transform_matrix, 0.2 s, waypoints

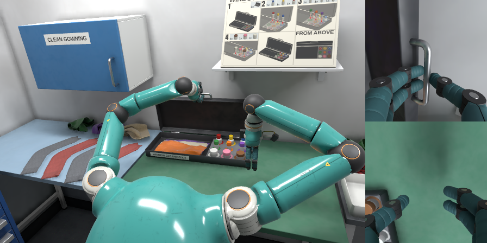R 396 -233 133, 9 0 -100, -100 1 -9, 49, tips 0 -34 146, 12 33 147, -12 33 147. L 718 52 275, 89 -3 -45, 45 -1 89, 5, tips 0 12 145, 12 -10 147, -12 -11 147. Base. Camera -465 -302 698, 85 33 -42, 33 -94 -8
right matrix: -0.005 -0.996 0.092 0.396 -1.000 0.005 0.002 -0.233 -0.003 -0.092 -0.996 0.133; gripper: 0.049; thumb: 0.000 -0.034 0.146; index: 0.012 0.033 0.147; middle: -0.012 0.033 0.147
left matrix: 0.026 0.454 0.891 0.718 1.000 -0.006 -0.026 0.052 -0.006 0.891 -0.454 0.275; gripper: 0.005; thumb: 0.000 0.012 0.145; index: 0.012 -0.010 0.147; middle: -0.012 -0.011 0.147
base: 0.000 0.000 0.000

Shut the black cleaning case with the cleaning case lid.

right matrix: -0.005 -0.996 0.092 0.396 -1.000 0.005 0.002 -0.232 -0.002 -0.092 -0.996 0.133; gripper: 0.050
left matrix: 0.026 0.398 0.917 0.700 1.000 -0.004 -0.027 0.053 -0.008 0.917 -0.398 0.273; gripper: 0.000; thumb: 0.000 0.001 0.140; index: 0.012 -0.002 0.143; middle: -0.012 -0.003 0.143
